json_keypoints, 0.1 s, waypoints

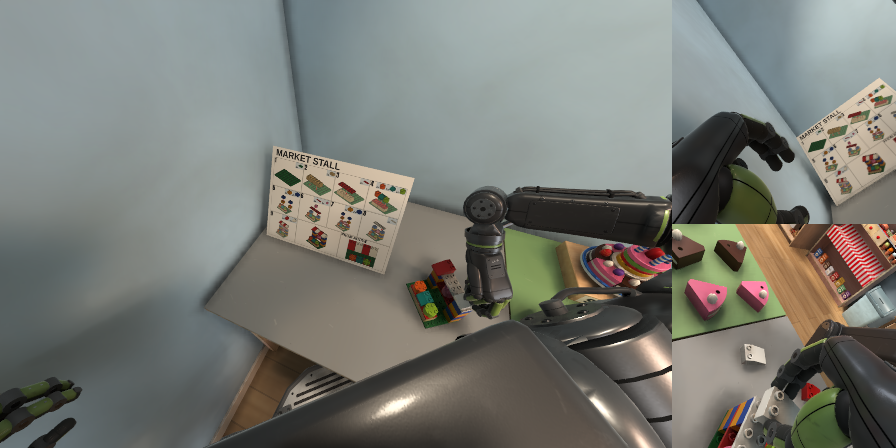R 173 -384 138, 1 1 -100, -99 13 -1, 25, tips 16 28 124, 24 68 125, 7 68 125, -10 43 56, -22 42 51. L 197 302 271, 55 -54 -64, -45 46 -77, 42, tips 15 -18 124, 24 -76 126, 6 -75 125, -10 -40 66, -21 -39 59. Base. Head -19 51. Camera 90 -24 636, 60 -21 -77, -32 -95 0
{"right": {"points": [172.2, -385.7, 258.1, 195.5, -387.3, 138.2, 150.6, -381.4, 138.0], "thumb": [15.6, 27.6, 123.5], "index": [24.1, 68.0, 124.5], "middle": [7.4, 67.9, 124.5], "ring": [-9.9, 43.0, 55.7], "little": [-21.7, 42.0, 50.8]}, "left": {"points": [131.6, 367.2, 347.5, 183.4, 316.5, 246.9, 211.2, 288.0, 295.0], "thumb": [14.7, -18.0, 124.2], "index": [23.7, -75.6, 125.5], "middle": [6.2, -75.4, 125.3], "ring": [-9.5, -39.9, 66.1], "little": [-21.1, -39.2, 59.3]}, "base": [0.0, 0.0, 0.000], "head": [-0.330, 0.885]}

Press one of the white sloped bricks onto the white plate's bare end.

{"right": {"points": [171.4, -385.6, 251.1, 187.4, -386.3, 131.2, 156.6, -382.1, 131.1], "thumb": [19.0, 61.3, 109.0], "index": [21.5, 49.6, 118.6], "middle": [5.8, 49.0, 116.6], "ring": [-10.0, 43.2, 55.5], "little": [-21.0, 41.2, 51.4]}, "left": {"points": [132.8, 366.2, 348.4, 183.8, 316.0, 247.1, 212.2, 287.4, 294.8], "thumb": [14.7, -17.1, 124.2], "index": [24.2, -76.3, 125.5], "middle": [6.1, -75.2, 125.3], "ring": [-9.5, -39.9, 66.3], "little": [-20.8, -39.3, 58.4]}, "base": [-0.2, 0.0, 0.000], "head": [-0.325, 0.885]}
